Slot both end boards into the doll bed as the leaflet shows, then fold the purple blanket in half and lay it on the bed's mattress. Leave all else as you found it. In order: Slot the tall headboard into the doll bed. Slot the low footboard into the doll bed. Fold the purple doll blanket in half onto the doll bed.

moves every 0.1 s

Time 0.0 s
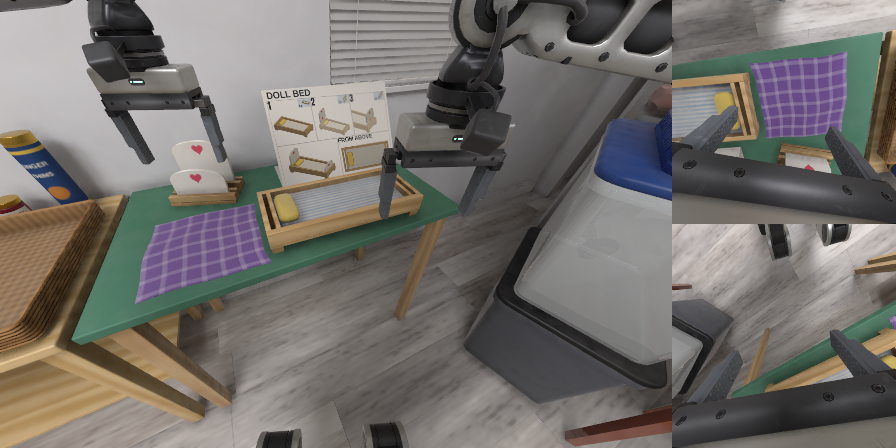C541 R533550314500600500400500495110e599507289 L437541339500600500400500495110e400497278

hold
R500497500 L500497500
R500491500e500491500 L500491500e500491500
R500483500e500482500 L500483500e500482500
R500476500e500477500 L500476500e500477500
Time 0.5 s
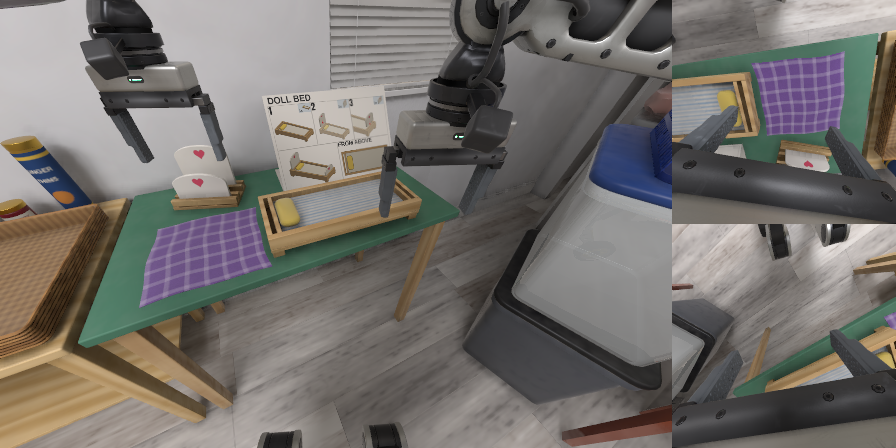C541 R533549314500600500400500495110e599508289 L437540339500600500400500495110e400498278

R500473500e499476500 L500473500e501477500
R500475500e499477500 L500475500e501478500
R500479500e500479500 L500479500e500479500
R500480500e500480500 L500480500e500479500
R500483500e501481500 L500483500e499480500
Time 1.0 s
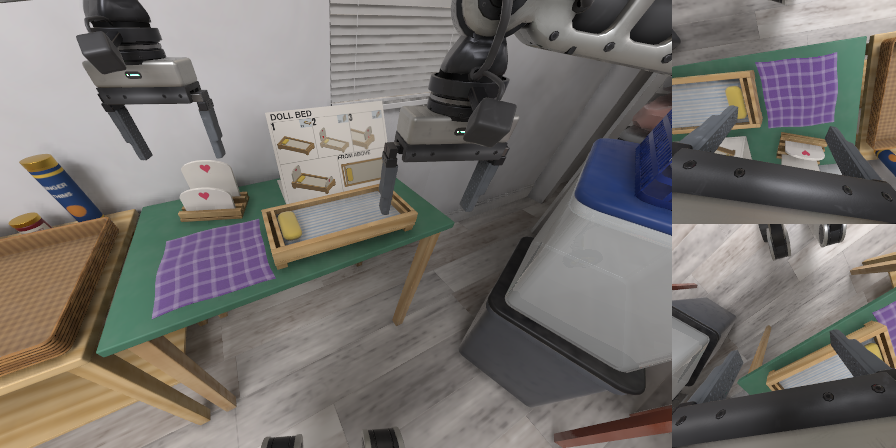C541 R533548314500600500400500495110e599507289 L437539339500600500400500495110e401498278

R500489500e501485500 L500489500e498484500
hold
hold
hold
hold
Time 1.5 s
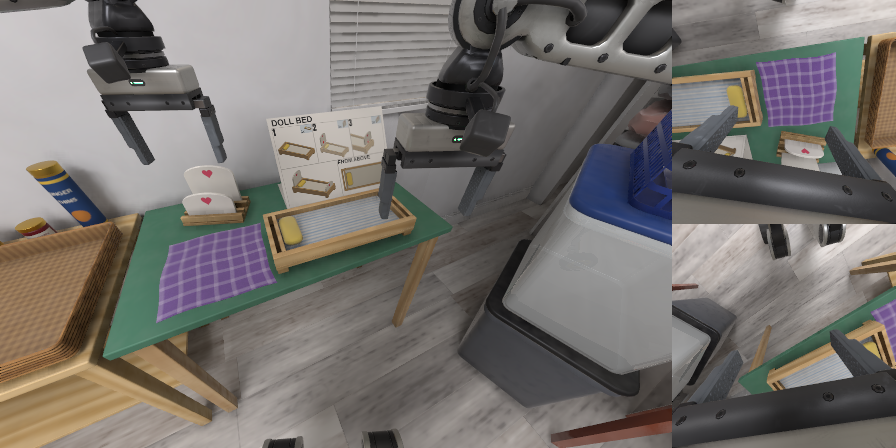C541 R533550314500600500400500495110e599507289 L437541339500600500400500495110e400497278

hold
R499500502500503500460 L500500499500502500460
R499500504499507501460 L499502497500503500460
R499501506498512501460 L498503495500506500460
R498501508497516502480 L497504494500508500475
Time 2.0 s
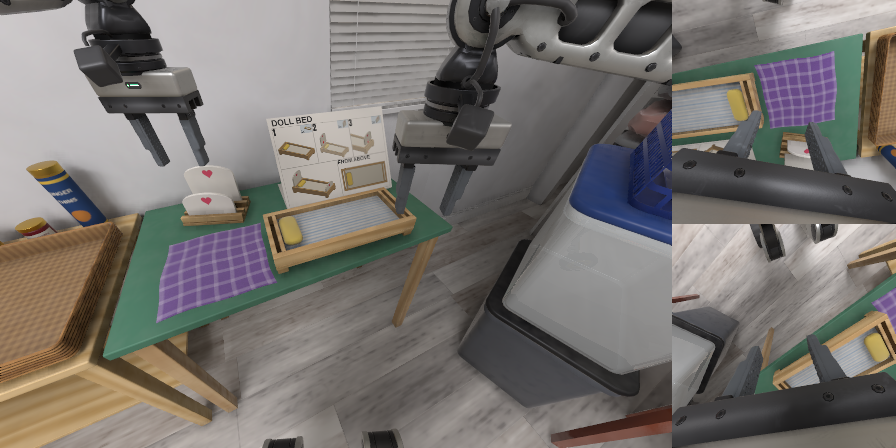C541 R533550316499600498400499508050e599507289 L437542337500600500400500501045e399498277

R497501510497518502500 L497505492500510500500
R497500511497519502500 L496505490500512500500
R497501510497519502500 L496505490500513500500
R497501510497520502500 L495506490500512500500
R497501511497519501500 L496506490500512500500
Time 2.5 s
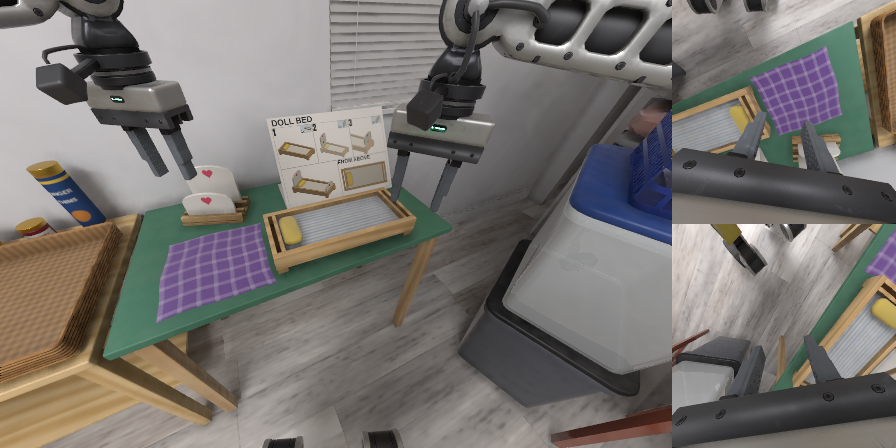C541 R531551321494600493409497542050e597508291 L434545332500600500403500523044e394500274

R497500511498519502500e496496501 L496506490500512500500
R497500511498519502500 L495506490500513500500
R497500511498519502500 L495506490500513500500
R497501511498519502500 L496506490499512500500
R497501511498519503500 L496506490499512500500e493502492
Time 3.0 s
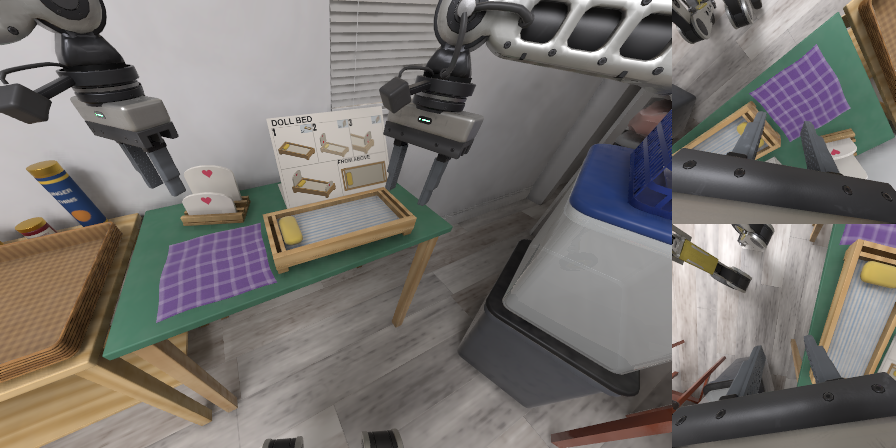C541 R529551327489599493427497569050e596507292 L432548327500600500410500543044e390503270

R497501511498519503500 L496506490500513500500
R497501511498519503500 L496506490500513500500
R496501512498519503500 L496506490500512500500
R497501512499519503500 L496506490500512500500
R497500512499519503500 L496506490500512500500
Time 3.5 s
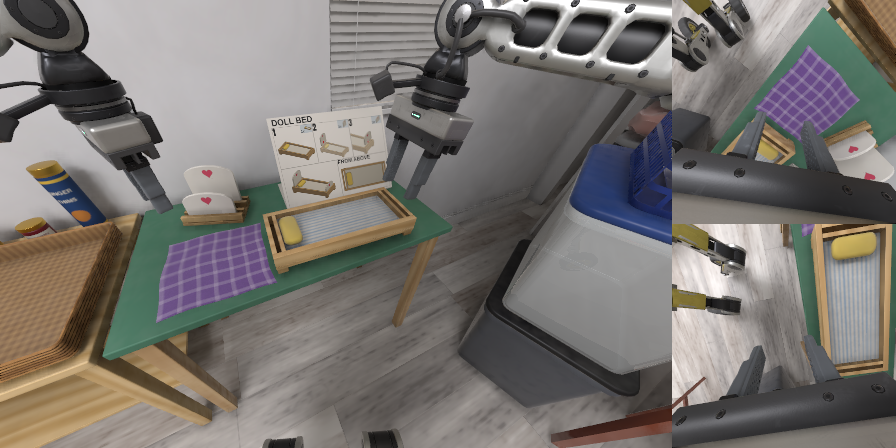C541 R528551333480598495459496591050e595508292 L430551321500600500423500564044e385506266

R497500512499519503500 L495506490500512500500
R497501512499519503500 L496506490500513500500
R497501512499519503500e500497499 L496506490500513500500
R497500512500519503500 L496506490500512500500
R497500512500519503500 L495506490500512500500
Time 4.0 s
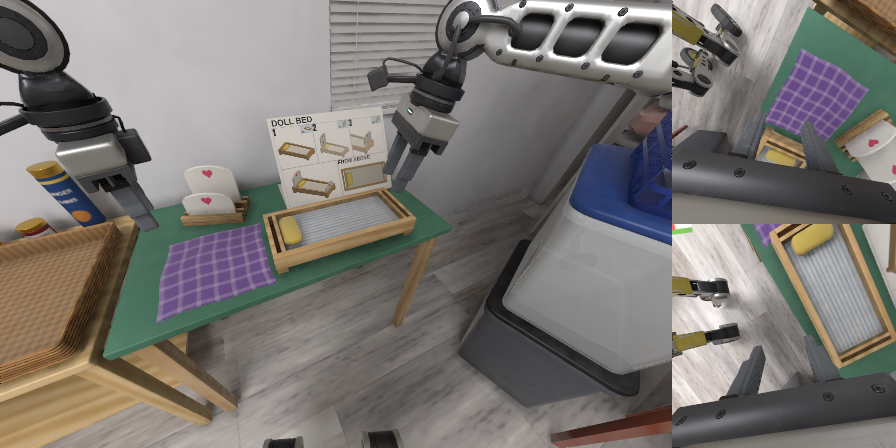C541 R526552339474597501491497599050e595507292 L428555317500600500439500579044e382509262

R497501512500519503500 L495506490500513500500
R497501513500519503500 L496506490500513500500
R497500513500519504500 L496506489499512500500
R498500513500519504500 L496506490499512500500
R498501512501520503500 L496506490500512500500
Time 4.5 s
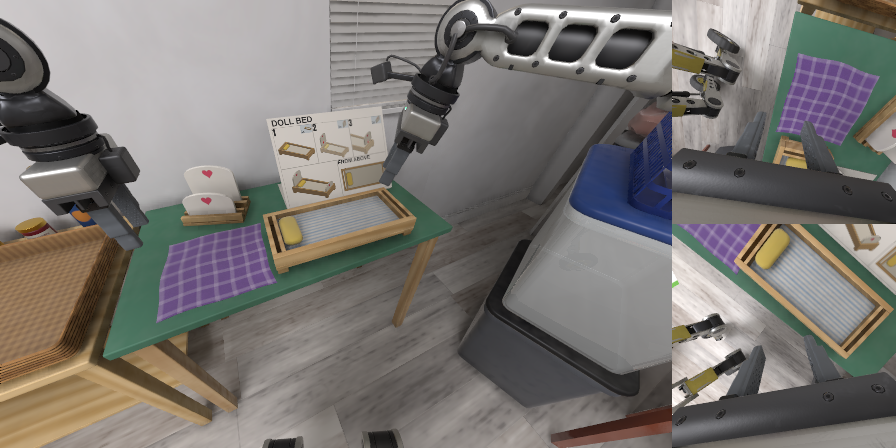C541 R525552346470595511526497596050e595507293 L425558311500600500459500591044e378513257

R497501512501519503500 L496506490500512500500
R497500512501519503500 L495505490500512500500e495502489
R498500513501519504500 L496505490500512500500
R498500512501519504500 L497505491500511500500
R498500511500517503500e496494500 L497505493500510500500
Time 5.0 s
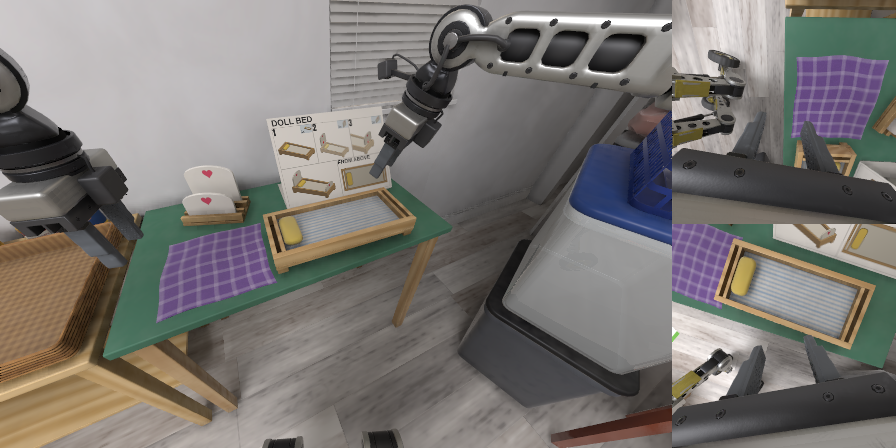C541 R523553353471593524561499579050e594506293 L423561306500600500481500598044e376515252

R499500510500513502500 L497503495500507500500
R499500507501509502500 L498502496500504500500
R500501503501505501500
R500500500500502500500
hold
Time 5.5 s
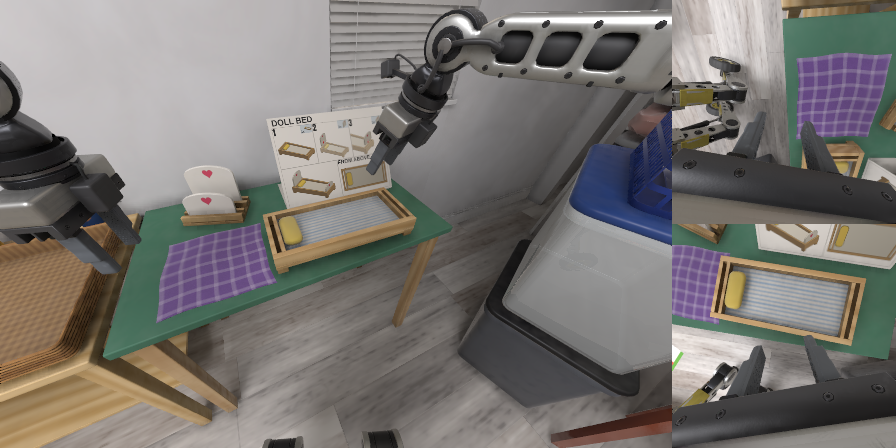C541 R523553356472592528570500571050e593505293 L422562304500600500487500599044e375516250

R500500500
hold
B507500500
B519500499
B533500498
B545500497
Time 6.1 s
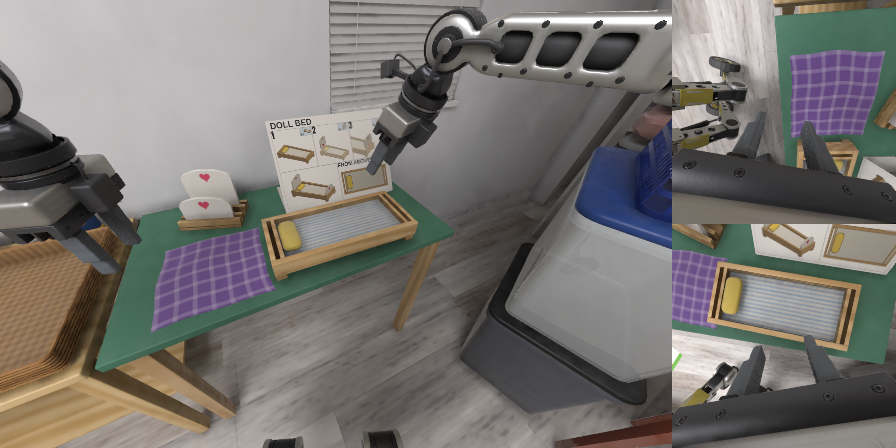C541 R523552356472592528570500571050e593505293 L422562304500600500487500599044e375516251

B555500497
B561500497
B563500497
B562500496
B558499496
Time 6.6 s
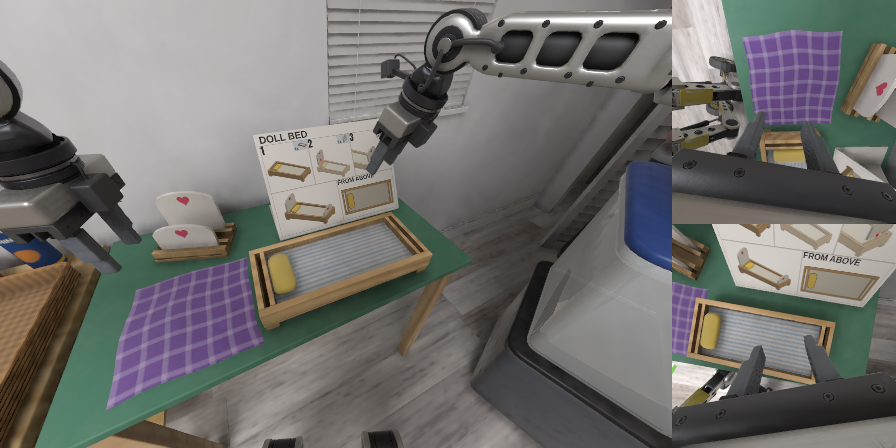C541 R523553356472592528570500571050e593505293 L422562304500600500487500599044e375516250

B551499497
B541500498
B529500499
B515500499
B504500502
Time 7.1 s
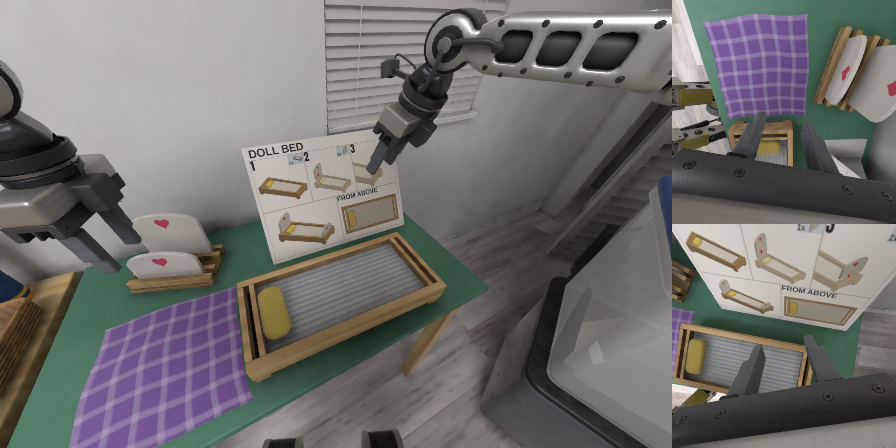C541 R523553355472592527570500571050e593505292 L422562304500600500487500599044e375516250

B499500509
B499500520
B500500531
R499500501 L499500500 B500500542
B500500551
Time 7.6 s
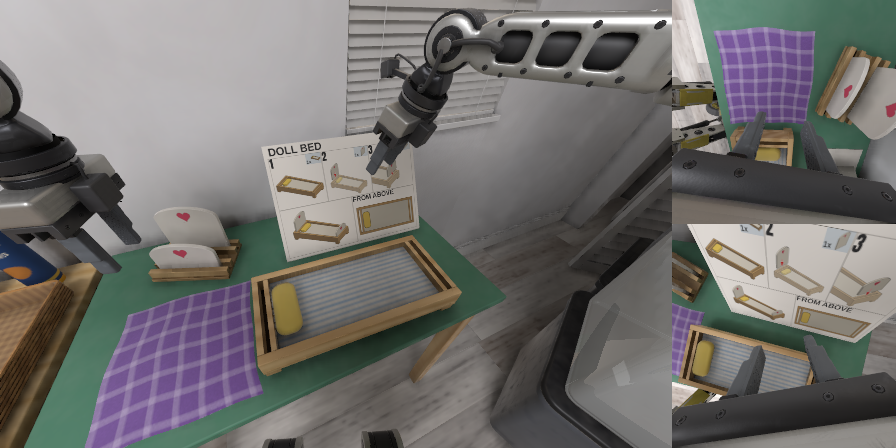C541 R523553356472592528570500571050e592505293 L422562304500600500487500599044e375516250

B501500559
R499500500 B501500565
B500500571
L499500499 B500500576
B500500579
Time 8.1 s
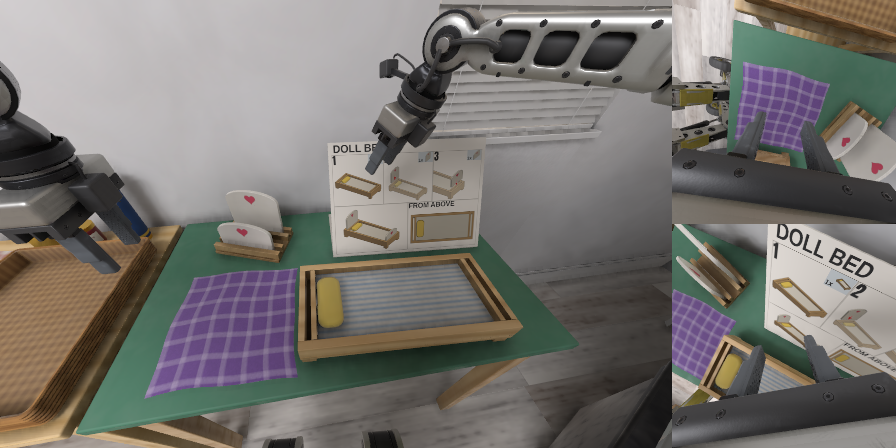C541 R523553356472592527570500571050e590505296 L422562304500600500487500599044e374516246

B500500581
B500500581
B500500579
B500500576
R500500500 B500500571
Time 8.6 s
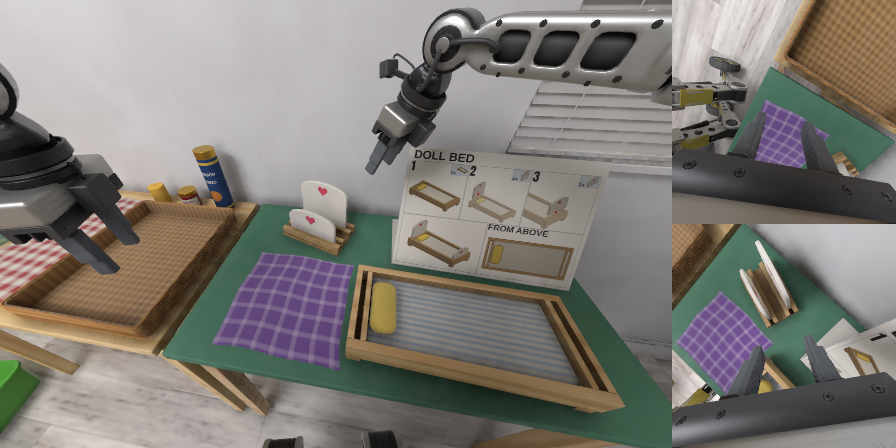C541 R523553356472592527570500571050e592505293 L422562304500600500487500599044e375516250

B500500565
L501500500 B500500559
B500500551
B500500541
R501500500 B500500531
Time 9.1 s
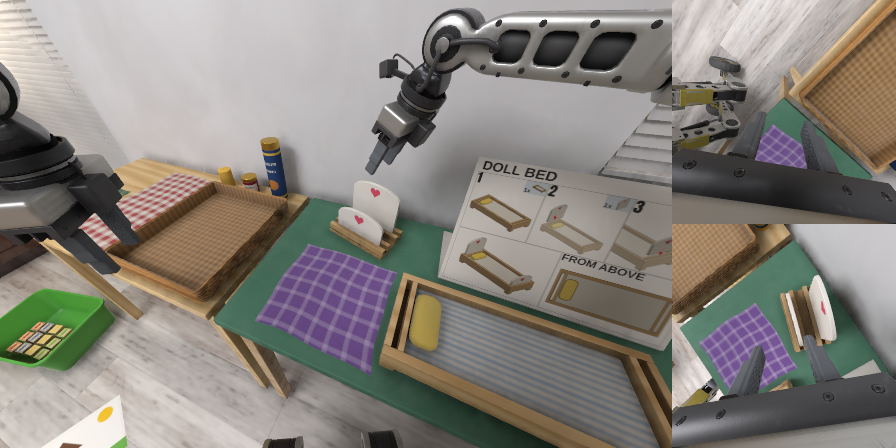C541 R523553356472592527570500571050e591505294 L422562304500600500487500599044e374516249

B500500521
R501500500 L501500501 B500500511
R502500499
hold
hold
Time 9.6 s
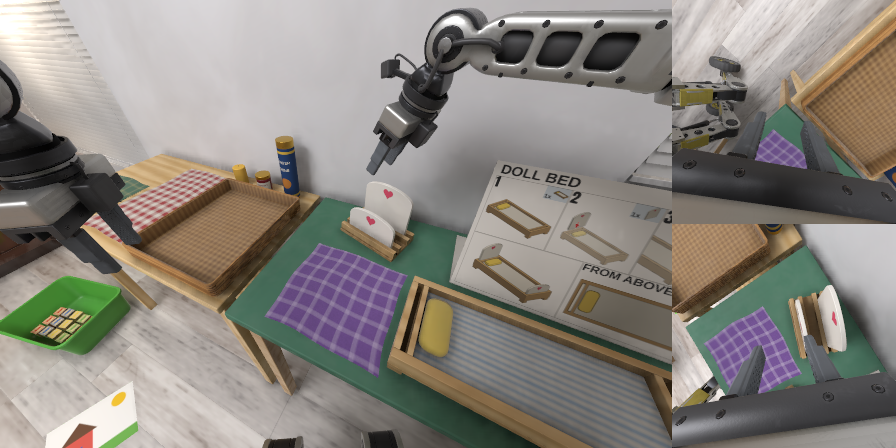C541 R523553355472592528570500571050e593505293 L422562304500600500487500599044e375516250

hold
R502505505
R506510512
R510518522
R513524529
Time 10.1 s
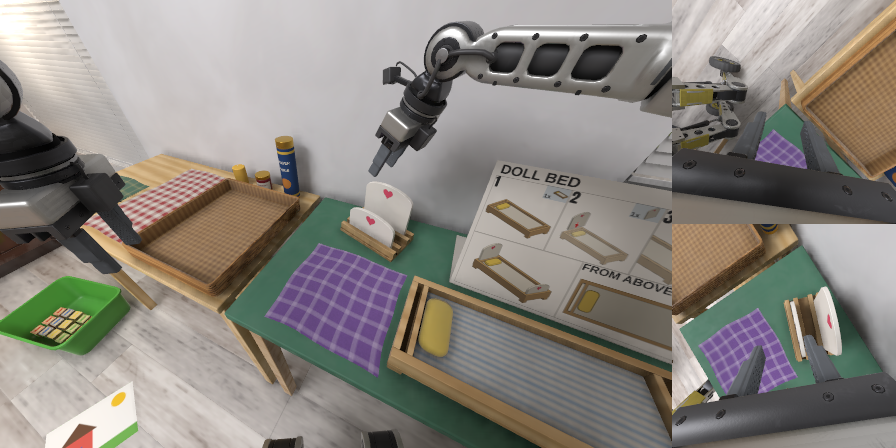C541 R526557361472592527570500571050e592507294 L422562304500600500487500599044e375516251

R515529533
R516530535
R515528535
R514526532
R511520524500499500500
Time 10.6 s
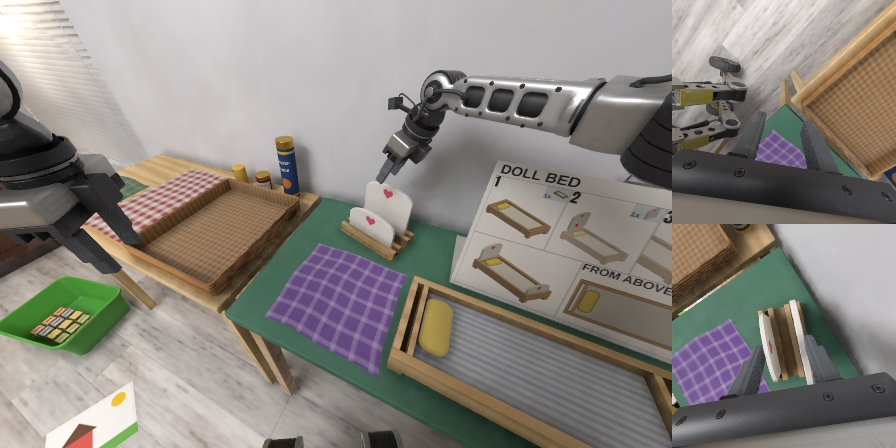C541 R533570377472592527570500571050e585518301 L422562304500600500487500599044e375516250

R507514516
R503506508
R501502502
hold
hold
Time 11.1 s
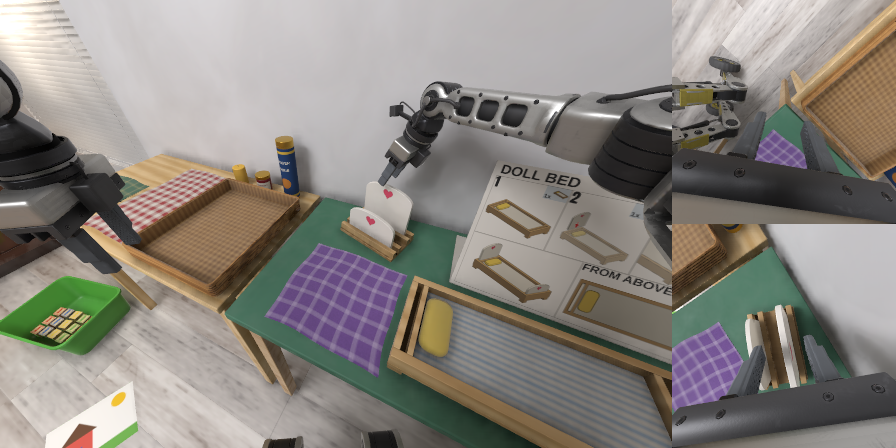C541 R536575382472592527569500572050e582521303 L422562304500600500487500599044e375516250

R500507500
R500515500
R500523500
R499525500
R499524500
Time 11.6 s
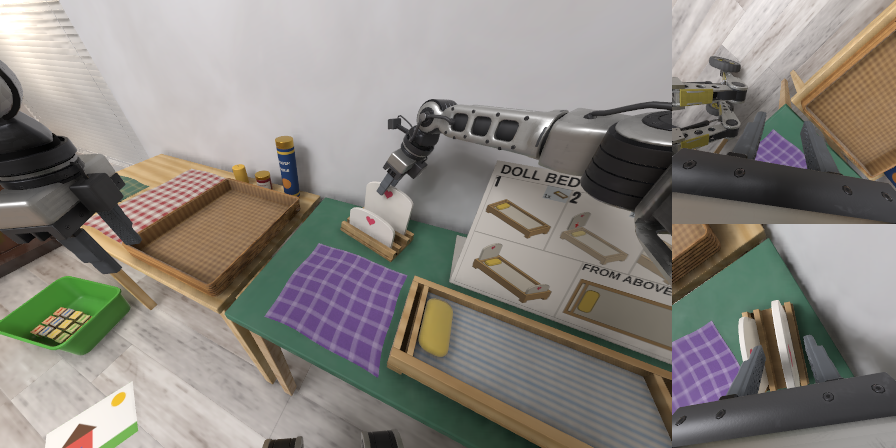C541 R535584382472592527569500572050e582525303 L422562304500600500487500599044e375516250

R500520500
R500517500
R500514500
R500508500
hold
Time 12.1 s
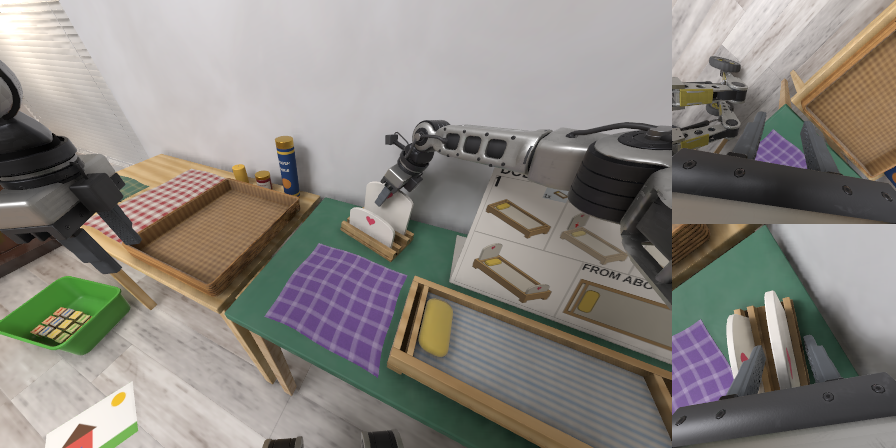C541 R535592382472592527569500572050e582529303 L422562304500600500487500599044e375516250

hold
hold
R500500500500500500460
R500500500500500500460
R500500500500500500460
R500500500500500500482
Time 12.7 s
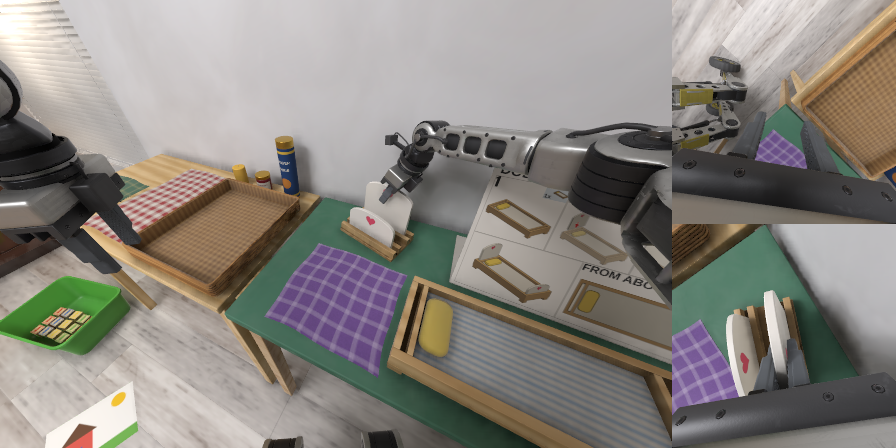C541 R535592382472592527569500572010e582529303 L422562304500600500487500599044e375516250

hold
hold
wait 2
R500491500
R500481500
R500469500501498500500
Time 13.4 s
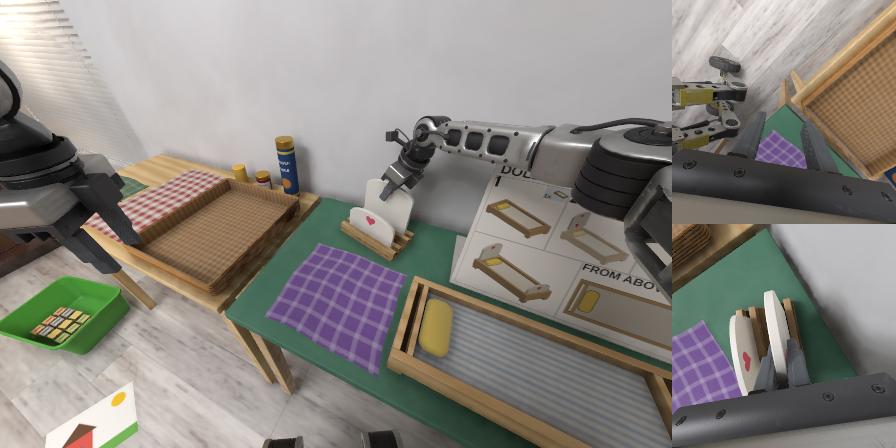C541 R535589382472592527569500572010e582528303 L422562304500600500487500599044e375516250

R500463499500494500500
R499461499500489500500
R498464497500484500500
R498468493500482500500
R499472488500481500500
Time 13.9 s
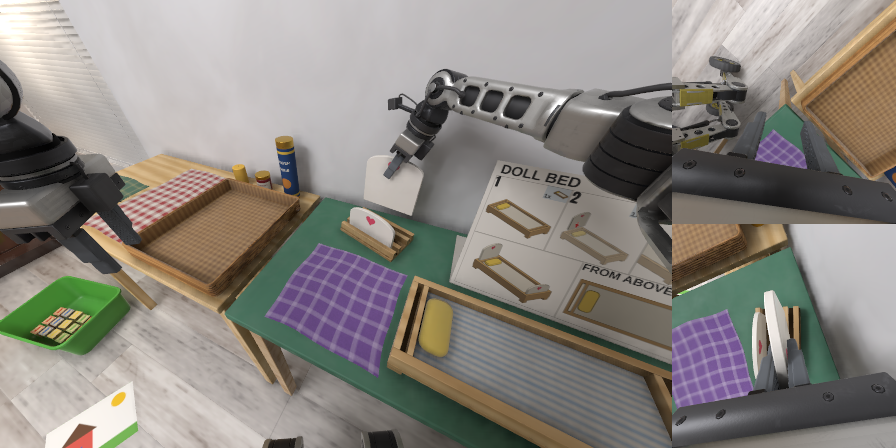C541 R535570381467592520552500585010e581521303 L422562304500600500487500599044e375516250

R499476482500481500500e507488494
R500481476500482500500
R500484471500482500500
R500487468500481500500
R500490467500481500500
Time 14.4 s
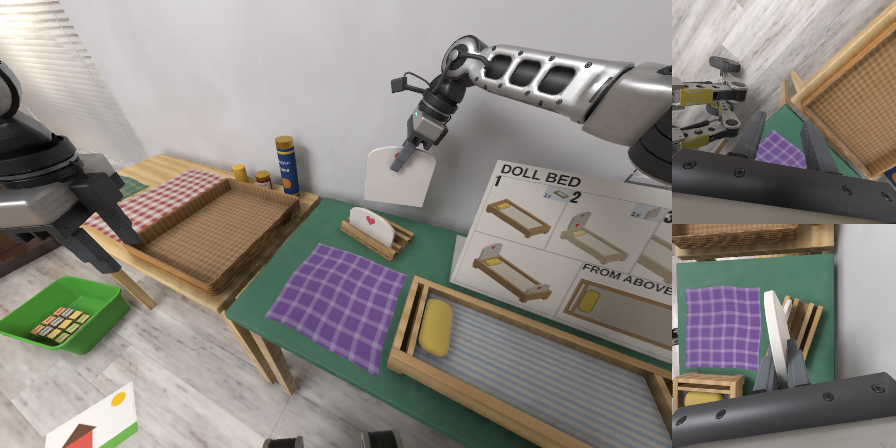C541 R535560368462592508520499598010e588516299 L422562304500600500487500599044e375516250

R500494467499482500500
R500497467499482500500
R500500466500481500500
R501503465500481500500
R501505465500481500500
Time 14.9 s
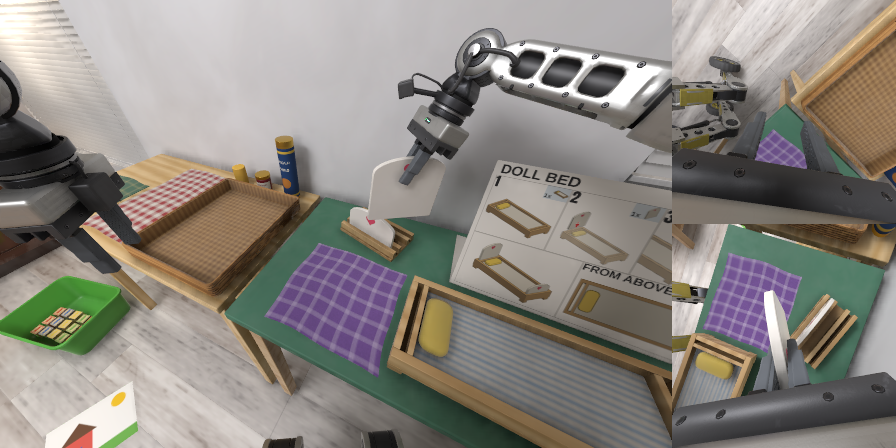C541 R535558351461592496489499599010e597517294 L422562304500600500487500599044e375516250

R501506466499482500500e513501491
R501507466499482500500
R501507465500481500500
R501507465500481500500
R502506466500482500500
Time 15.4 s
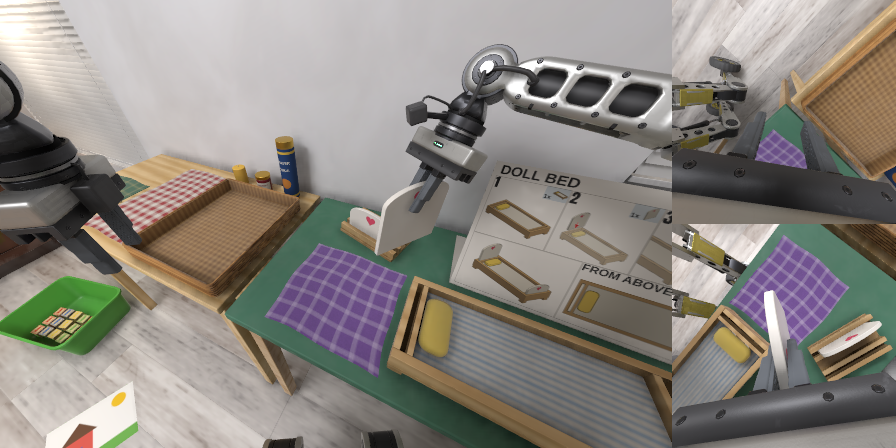C541 R535562333465592483455499590010e604519289 L422562304500600500487500599044e375516250

R502506466499482500500
R501506466499481500500
R501507466500481500500
R502507466500481500500e507500493
R502507466500482500500
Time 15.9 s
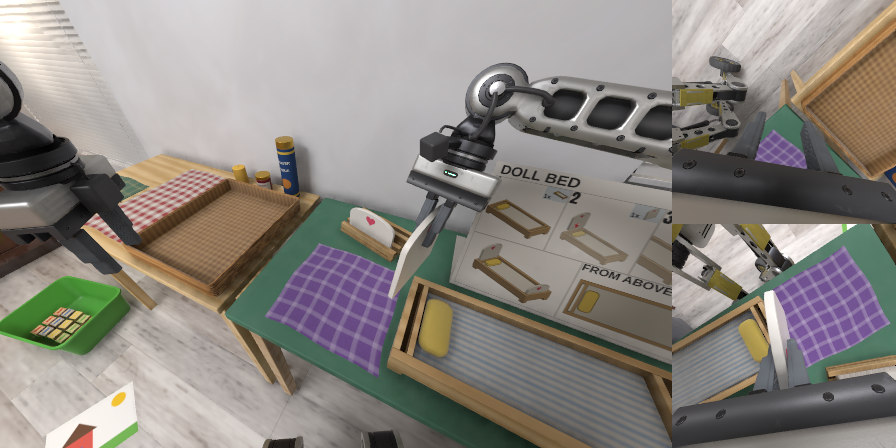C541 R536566313474592471425499566010e608521285 L422562304500600500487500599044e375516250

R502510467500482500500
R502515470500484500500
R501518479499489500500
R500517489499494500500
R500511496
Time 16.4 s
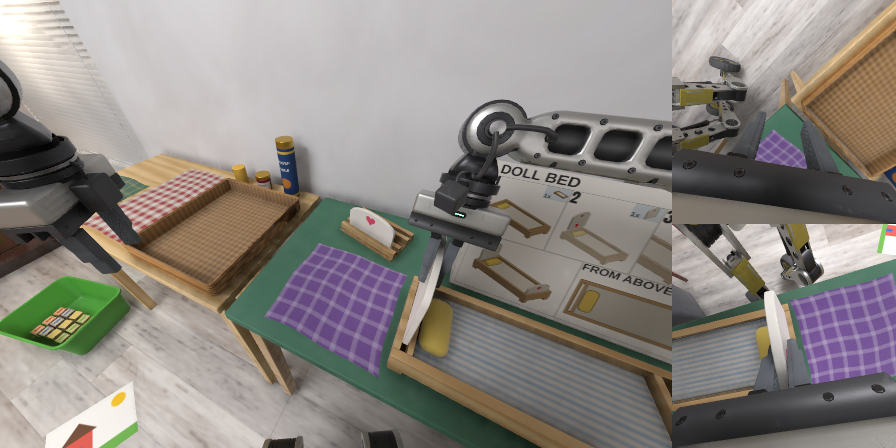C541 R537574300481592465412500547010e610524284 L422562304500600500487500599044e375516250

hold
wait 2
R500500501
R500502501500500499500
R500503501
R500503501
